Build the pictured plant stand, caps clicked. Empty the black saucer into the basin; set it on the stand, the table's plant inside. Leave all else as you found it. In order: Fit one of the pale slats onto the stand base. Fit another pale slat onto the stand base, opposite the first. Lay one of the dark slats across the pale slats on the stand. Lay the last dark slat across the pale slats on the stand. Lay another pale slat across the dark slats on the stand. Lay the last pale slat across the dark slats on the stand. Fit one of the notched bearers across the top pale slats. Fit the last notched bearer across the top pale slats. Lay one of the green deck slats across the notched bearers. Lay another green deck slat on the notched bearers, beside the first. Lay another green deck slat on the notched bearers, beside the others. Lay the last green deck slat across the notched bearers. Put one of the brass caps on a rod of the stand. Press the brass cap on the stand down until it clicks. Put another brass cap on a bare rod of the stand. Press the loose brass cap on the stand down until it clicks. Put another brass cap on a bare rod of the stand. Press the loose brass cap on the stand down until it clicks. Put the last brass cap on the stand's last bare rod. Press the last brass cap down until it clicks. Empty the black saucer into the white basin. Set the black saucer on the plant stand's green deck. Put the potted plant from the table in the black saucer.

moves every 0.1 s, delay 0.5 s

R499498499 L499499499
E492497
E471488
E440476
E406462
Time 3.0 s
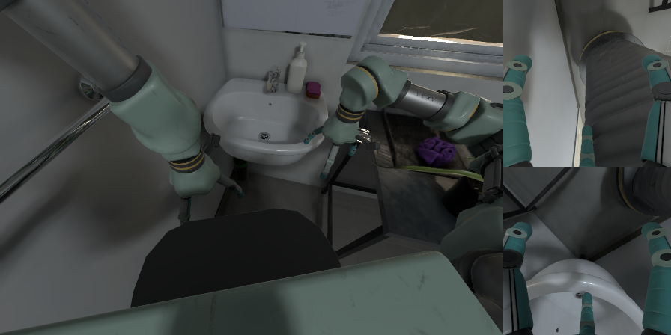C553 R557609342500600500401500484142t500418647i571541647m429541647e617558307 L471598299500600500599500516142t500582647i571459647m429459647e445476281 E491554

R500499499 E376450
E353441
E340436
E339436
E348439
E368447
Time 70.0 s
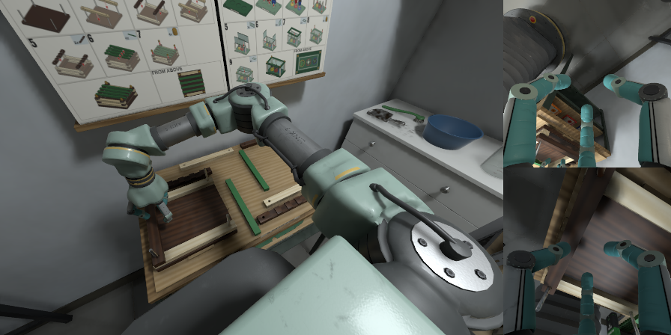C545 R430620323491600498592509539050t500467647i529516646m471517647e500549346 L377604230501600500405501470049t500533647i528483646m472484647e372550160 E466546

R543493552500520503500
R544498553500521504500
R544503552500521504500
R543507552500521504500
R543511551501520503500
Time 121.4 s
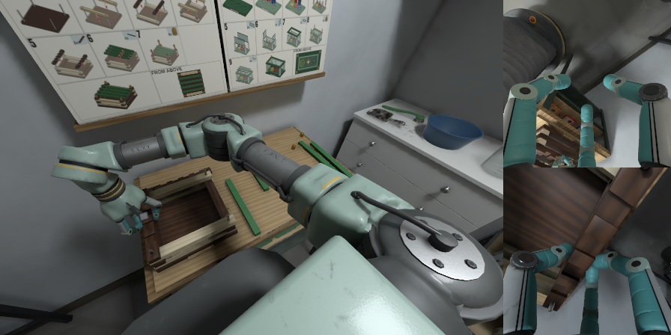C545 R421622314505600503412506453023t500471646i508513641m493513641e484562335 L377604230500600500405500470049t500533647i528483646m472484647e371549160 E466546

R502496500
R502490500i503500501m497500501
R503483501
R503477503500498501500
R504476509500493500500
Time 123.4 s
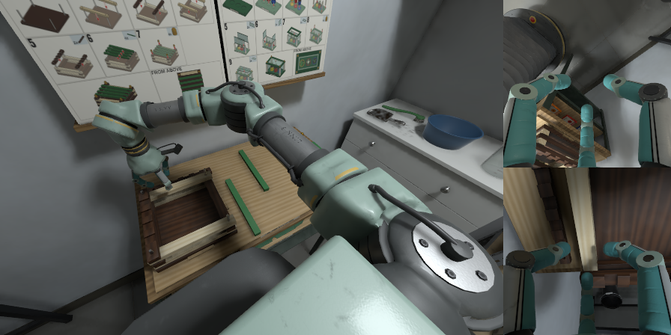C545 R426613346501599511490511401050t500467646i528516647m472516646e496547343 L377604230500600500405500470049t500533647i528483646m472484647e371550160 E466546

R503529508
R502516502
hold
hold
hold
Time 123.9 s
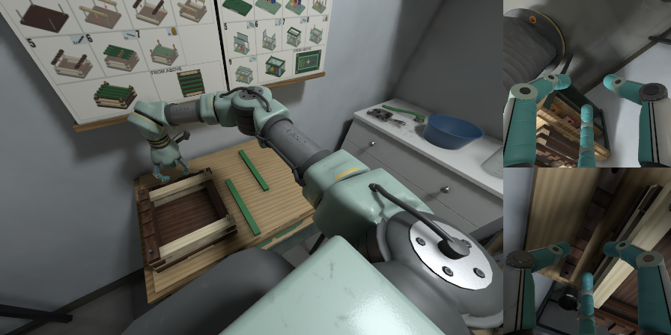C545 R429623363494599512541513410050t500467646i528516647m472516646e501553346 L377604230500600500405500470049t500533647i528483646m472484647e371550159 E466546

hold
R502507500
R503515499
R503521499
R502521499
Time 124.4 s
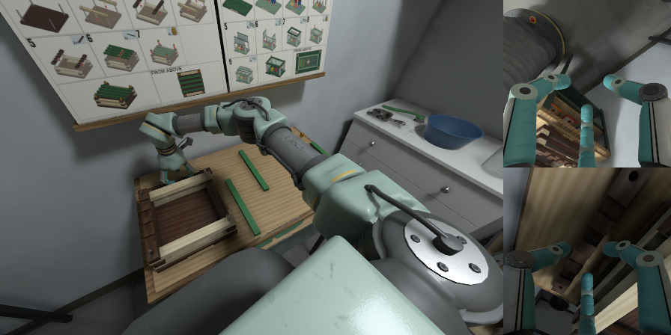C545 R429631366493599512547514413050t500467646i528516647m472516646e502558346 L377604230500600500405500470049t500533647i528483646m472484647e371550159 E466546

R501514500
hold
hold
hold
Rt500508500i493496500m507496500
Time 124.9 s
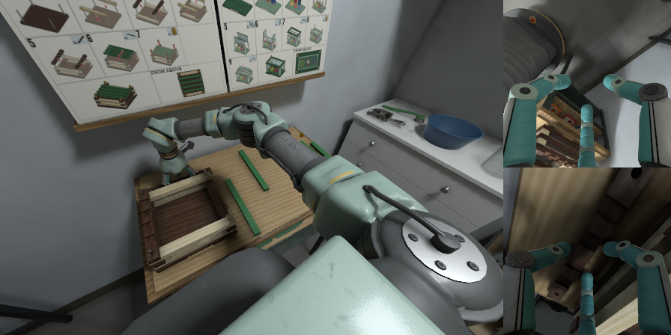C545 R429636365493599512547514413050t500467646i528516647m472516646e501560346 L377604230500600500405500470049t500533647i528483646m472484647e371550159 E466546

Rt500511500i490494500m510494500
Rt500511500m510494500
Rt500504498i494496497m506496497
Rt500513494i484490491m516490491
R502500499t500521489i476485484m524485484
R502493499
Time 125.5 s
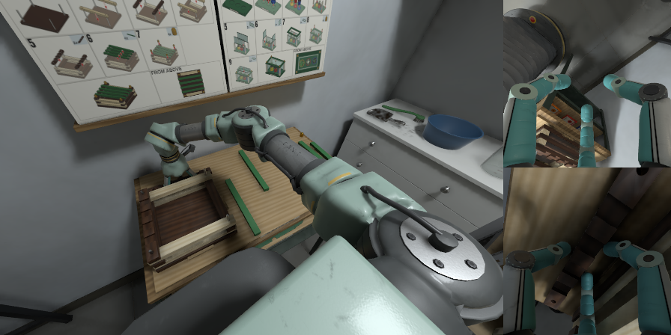C545 R429639366493599512547514413048t500468646i528516647m472516647e501563345 L377604230500600500405500470049t500533647i528483646m472484647e371550159 E466546

R502483499t500525489i482484488m518484488
R502467499i487485491m512485491
R502451499t500525488i489485492m510485492
R506440496500504500500
R512435491500510500500
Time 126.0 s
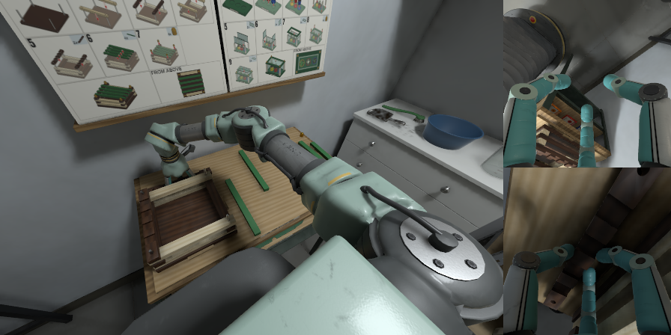C545 R429639366493599512547514413026t500474646i513512643m487512643e501563345 L377604230500600500405500470049t500533647i528483646m472484647e371550159 E466546

R520444486499520500500t500524489i490486491m510486491
R525460482498529500500
R530478480498535500500t500523490i491486492m509486492
R532490478498538500500e519499507
R534496476498539500500e522506508
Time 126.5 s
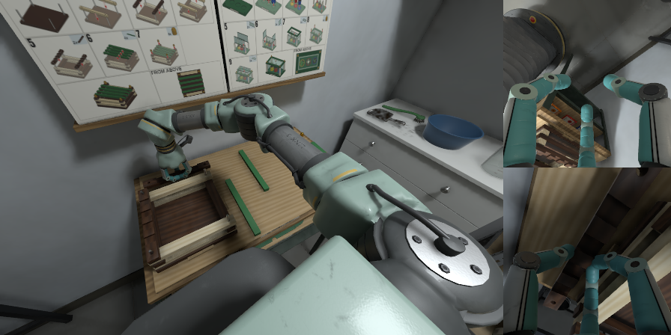C545 R429625365493599512546514413019t500474646i506512641m494512641e503554347 L377604230500600500405500470049t500533647i528483646m472484647e371550159 E466546

R534498476498540501500t500522490i492487492m508487492e523509508
R535499476498540501500e522508507
R534499476498540501500
R535499476498540500500
R534498476498540501500
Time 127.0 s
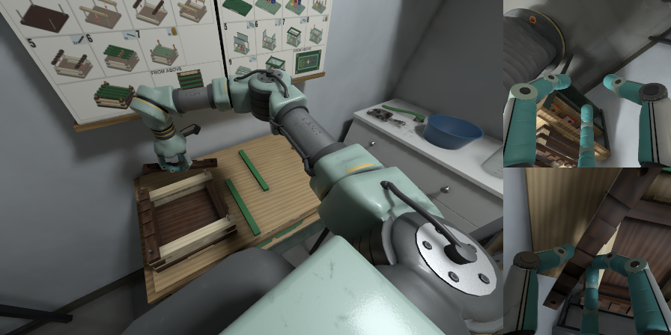C545 R439610358498599513509513401019t500474646i506512641m494512641e511544350 L377604230500600500405500470049t500533647i528483646m472484647e371550159 E466546

R535498476498540501500
R534499476497539501500
R530499480498534500500
R522501485498526500500
R514502491499516500500
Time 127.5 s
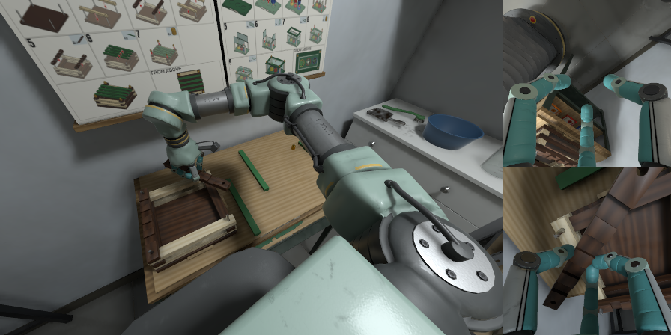C545 R453610348503599510454510412020t500474646i506512641m494512641e521547353 L377604230500600500405501470049t500533647i528483646m472484647e371550159 E466546

hold
hold
hold
hold
R502500499
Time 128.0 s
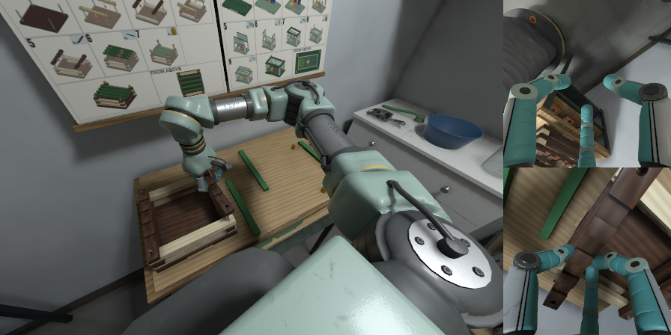C545 R466610339506600505416508447020t500474646i506512641m494512641e530552355 L377604230500600500405500470049t500533647i528483646m472484647e371550159 E466546

R501501500500501499500
R501503500500501498500
R500504500
R501505500500500498500
R501505499
R502506499
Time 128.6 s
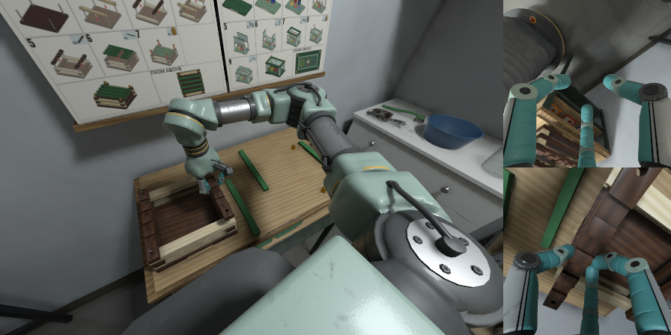C545 R467611338506600504412507452020t500474646i506512641m494512641e531553355 L377604230500600500405500470049t500533647i528483646m472484647e371550159 E466546

R502506499
R502506499
R501505500
R501504500
hold
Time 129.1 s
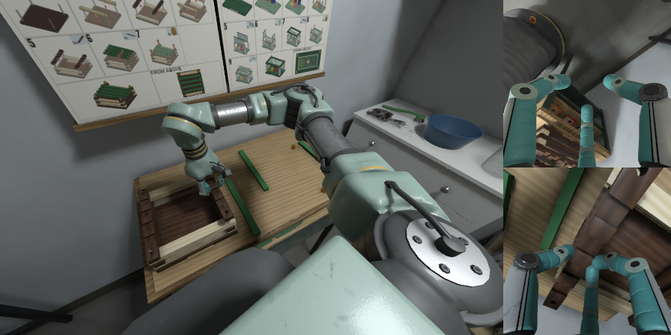C545 R467613338509600504412510453020t500474646i506512641m494512641e530554355 L377604230500600500405500470049t500533647i528483646m472484647e371550159 E466546

hold
hold
R502505499501500501500
R502511499
R502514499
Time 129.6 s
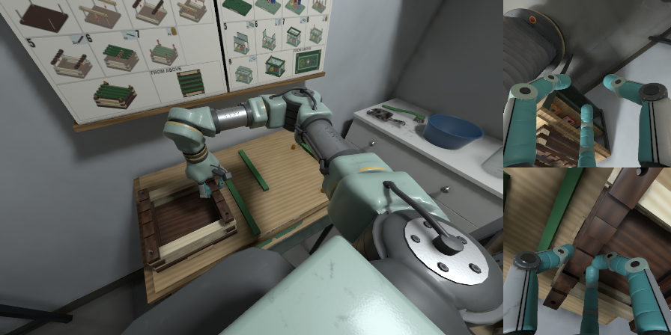C545 R467616338509600504412510453020t500474646i506512641m494512641e530556354 L377604230500600500405500470049t500533647i528483646m472484647e371550159 E466546

R501512500
R501507500
hold
hold
Ri491488493m509488493
Rt500516493i497492497m503492497
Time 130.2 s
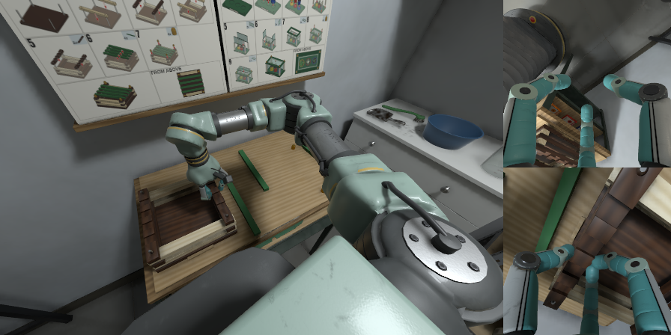C545 R467619338508600505412510453020t500474646i506512641m494512641e530558354 L377604230500600500405500470049t500533647i528483646m472484647e371550159 E466546

Rt500503498i510500503m490499503
Rt500495500i520505506m480505506
Rt500493501i522506506m478506506
Rt500493500i521507504m479507504
Rt500496500i510502501m489502501
Rt500499500i503500500m497500500
R502498499t500501500i498498500m502498500
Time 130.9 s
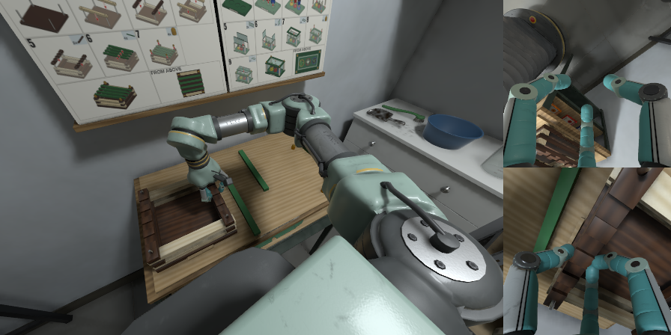C545 R467620338508600505412509453021t500473646i507512641m493512641e530559354 L377604230500600500405500470049t500533647i528483646m472484647e371550159 E466546

R502492499
R502486500
R504479500
R509478500
R524484501499500502500
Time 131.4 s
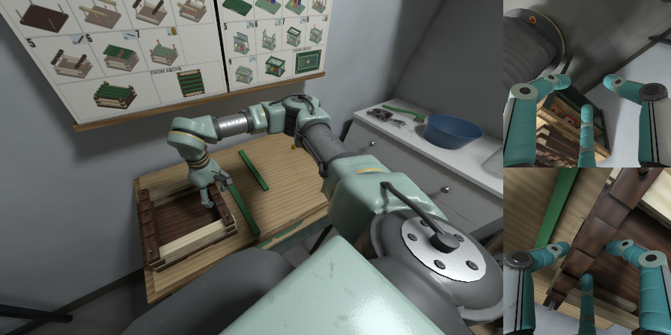C545 R467621338508600505412510453055t500466646i531518647m469518647e530559354 L377604230500600500405500470049t500533647i528483646m472484647e371550159 E466546

R540493503498500505500
R550506504497500506500
R551518504497500506500
R539532503497500504500
R525541502
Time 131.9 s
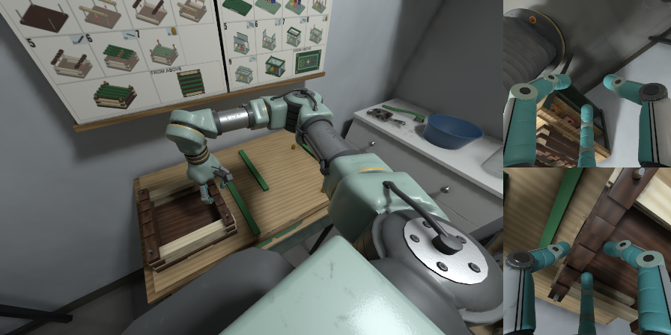C545 R468616338508600505412510453050t500467646i528516647m471516647e531556355 L377604230500600500405500470049t500533647i528483646m472484647e371550159 E466546

R512539500499501501500
R505531500
R502517500
hold
hold
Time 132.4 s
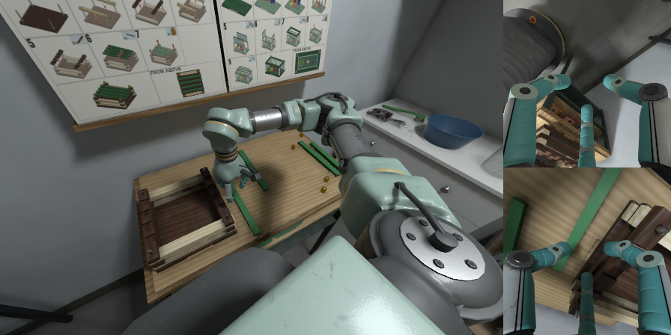C545 R484619340501600501412502453050t500467646i528516647m471516647e552560354 L377604230500600500405500470049t500533647i528483646m472484647e371550159 E466546

R501499499
hold
hold
hold
R501507499t500504500i497498500m503498500
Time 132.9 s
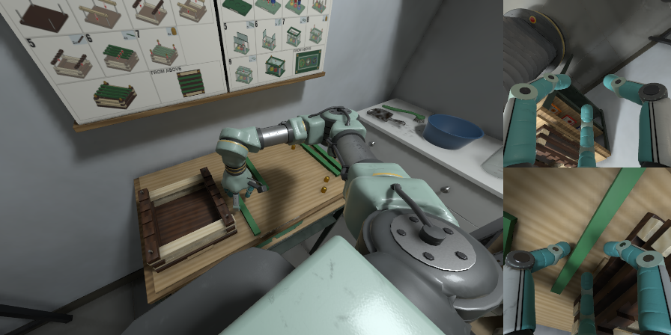C545 R487631340501600500411501454050t500467646i528516647m472516647e556567353 L377604230500600500405501470049t500533647i528483646m472484647e371550159 E466546

R501515499500499501500t500503500i495497499m505497499
R501522499t500510497i487492495m514492495
R501522499t500502500i497498499m503498499
R501515500t500507498i491495497m509495497
Rt500497502i505503503m494504503
Ri505503502m495503502
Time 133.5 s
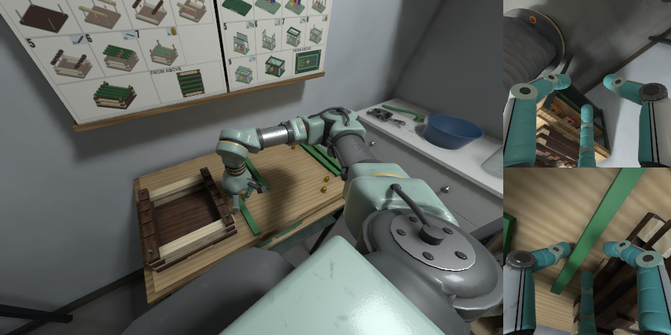C545 R487632340500600500411501454047t500469646i527516647m473516647e556568353 L377604230500600500405500470049t500533647i528483646m472484647e371550159 E466546

Rt500496501i507504502m493504502
hold
Ri501501500
Rt500509500i492495500m508495500
Rt500503499i496498499m504497499
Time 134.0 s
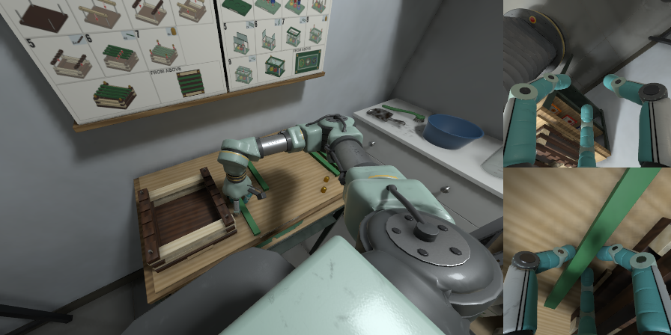C545 R487639340500600500412500453033t500474646i520512645m480512645e556572352 L377604230500600500405500470049t500533647i528483646m472484647e371550159 E466546

Rt500510497i487492495m513492495
Rt500518492i478487487m523487487
Rt500524489i473484483m527484483
Ri481486488m520486487
R501493499t500523489m512486491
R501483499i487487490m513486490
